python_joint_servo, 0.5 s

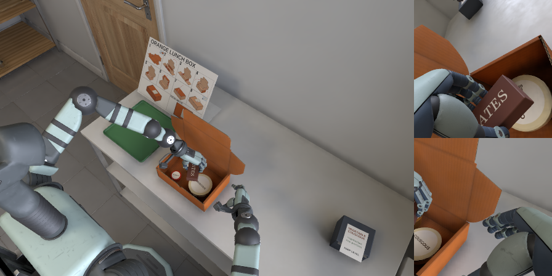R joints 129 76 48 117 33 -9 -40, 481 -234 197, -6 58 -81, 99 11 0, 81, tips 12 -10 103, 18 89 104, 4 90 105, -11 90 102. L joints 115 11 49 93 20 -6 -59, 520 -40 124, -1 1 -100, -53 85 1, 40, tips 13 -12 105, 18 -65 105, 3 -65 105, -11 -65 102. Torso joints 680. Base. Camera 111 -450 1166, 44 37 -82, 64 -77 0
right.servo_j([2.259, 1.331, 0.836, 2.039, 0.574, -0.151, -0.692])
right.gripper.move(0.081)
right.move_thumb(0.012, -0.010, 0.103)
right.move_index(0.018, 0.089, 0.104)
right.move_middle(0.004, 0.090, 0.105)
right.move_ring(-0.011, 0.090, 0.102)
left.servo_j([2.012, 0.191, 0.858, 1.632, 0.343, -0.099, -1.026])
left.gripper.move(0.040)
left.move_thumb(0.013, -0.012, 0.105)
left.move_index(0.018, -0.065, 0.105)
left.move_middle(0.003, -0.065, 0.105)
left.move_ring(-0.011, -0.065, 0.102)
torso.move(0.680)
base.move(0.000, 0.000, 0.000)

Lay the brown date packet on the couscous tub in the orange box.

right.servo_j([2.259, 1.331, 0.836, 2.041, 0.574, -0.150, -0.692])
right.move_middle(0.004, 0.089, 0.105)
left.servo_j([1.859, 0.070, 0.820, 1.493, 0.272, -0.048, -1.061])
left.gripper.move(0.025)
left.move_thumb(0.013, -0.024, 0.103)
left.move_index(0.018, -0.059, 0.104)
left.move_middle(0.003, -0.061, 0.104)
left.move_ring(-0.011, -0.064, 0.102)
